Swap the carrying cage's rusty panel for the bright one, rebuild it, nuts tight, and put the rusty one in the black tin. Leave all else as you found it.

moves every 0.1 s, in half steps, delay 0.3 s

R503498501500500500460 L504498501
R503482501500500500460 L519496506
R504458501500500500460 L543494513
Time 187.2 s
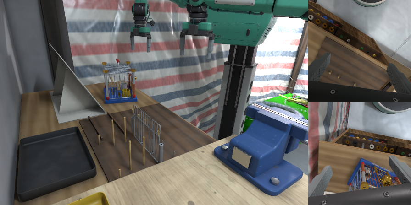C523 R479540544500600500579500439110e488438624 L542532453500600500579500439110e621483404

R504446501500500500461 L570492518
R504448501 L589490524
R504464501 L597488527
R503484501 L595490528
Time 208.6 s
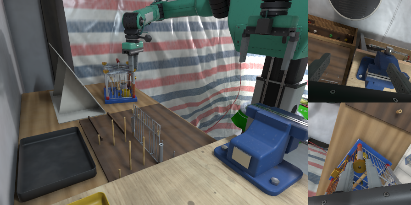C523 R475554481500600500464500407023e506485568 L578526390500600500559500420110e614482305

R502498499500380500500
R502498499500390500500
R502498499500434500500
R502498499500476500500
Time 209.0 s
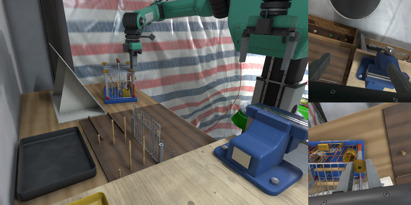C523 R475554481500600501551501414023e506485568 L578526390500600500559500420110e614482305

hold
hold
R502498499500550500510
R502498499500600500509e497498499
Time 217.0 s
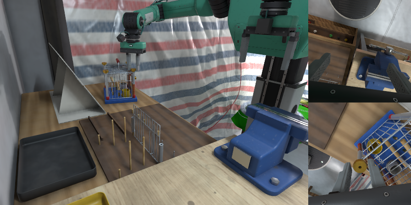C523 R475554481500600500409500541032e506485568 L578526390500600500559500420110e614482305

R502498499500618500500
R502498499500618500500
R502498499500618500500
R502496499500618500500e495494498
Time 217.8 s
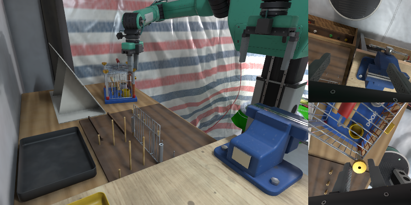C523 R475554481500600500560500580032e506485568 L578526390500600500559500420110e614482305

R502498499500570500500
hold
R504498499
hold
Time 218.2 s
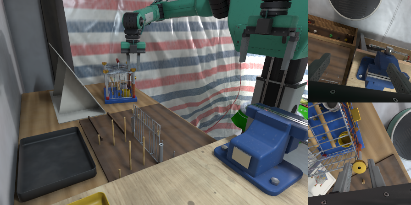C523 R475554482500600501600500505032e506485568 L578526390500600500559500420110e614482305

R504496501500492500485
R503496501500450500500
R502498499500406500500
R502498499500386500500
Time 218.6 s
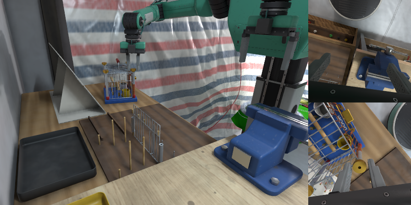C523 R475554481500600501600500495032e506485568 L578526390500600500559500420110e614482305

R502498499500382500500
R502498499500380500500
R504498499500382500490
R504498499500384500500
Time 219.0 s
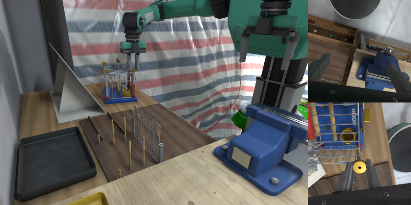C523 R475553481500600501586500551024e506485568 L578526390500600500559500420110e614482305

R504498499500382500500
R504498501500382500500
R504498501500382500500
R503498501500382500500
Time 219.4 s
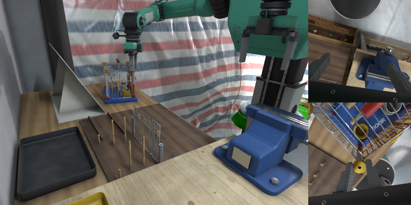C523 R475553481500600501513500599024e506485568 L578526390500600500559500420110e614482305

R503498501500380500500
R503498501500382500500
R503498501500382500500e496496495
R503498501500382500500
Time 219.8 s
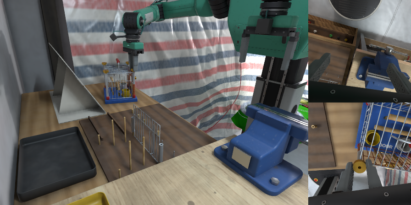C523 R475553481499600500431499573024e507485568 L578526390500600500559500420110e614482305

R503498501500382500500
R503498501500382500500
R503498501500382500500
R503498501500384500500
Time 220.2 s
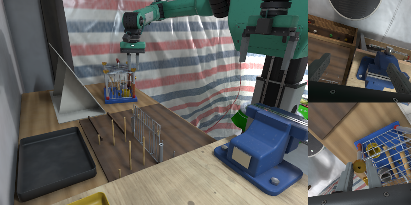C523 R475553481500600500400500491024e506484568 L578526390500600500559500420110e614481305

R503498501500382500500
R502498499501382502500
R502498499501382502500
R502498499500382500500
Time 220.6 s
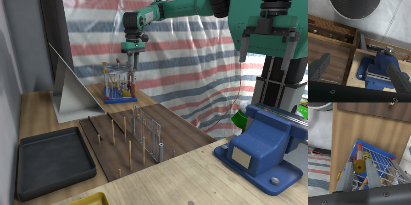C523 R475553481500600500445500417024e507484568 L578526390500600500559500420110e614482305

R502498499500380500500
R502498499500382500500
R502498499500388500500
R502498499501430502500
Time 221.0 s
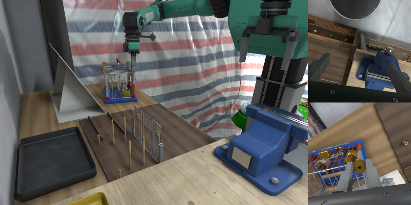C523 R475553481500600500530500405024e507485568 L578526390500600500559500420110e614482305

hold
R502498499500496500500
hold
hold
